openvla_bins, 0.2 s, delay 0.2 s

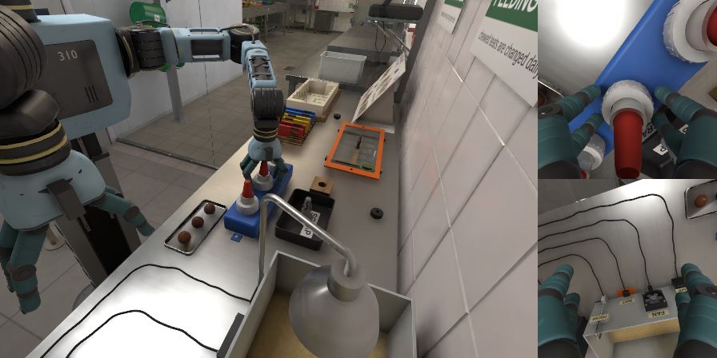R -220 88 320, -5 80 60, 61 -45 65, 112, tips 19 -66 131, 19 66 131, -19 66 131, -19 -66 131. L -16 2 735, -5 80 60, 96 -12 25, 57, tips 18 37 131, 19 -37 131, -19 -36 131, -19 37 131. Camera 515, 5 -80 -60

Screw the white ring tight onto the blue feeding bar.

128 128 128 128 128 128 255 128 128 128 128 128 128 128 128 128 128 128 128 128 128 128 131 65 80 132 128 128 128 128 128 128 128 128 128 128 128 128
